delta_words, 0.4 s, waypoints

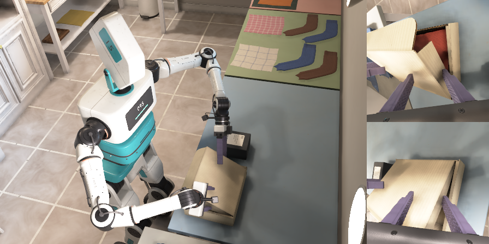R 21 1330 909, 33 78 53, -21 61 -76, 70. L 88 1329 1115, -4 78 -62, 27 61 75, 71. Base. Camera 1452, -5 69 72, 100 7 0

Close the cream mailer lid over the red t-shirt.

R down 2 away 2 tipaway 0 close 1 L left 2 down 2 near 2 tipaway 0 close 1 B500500500
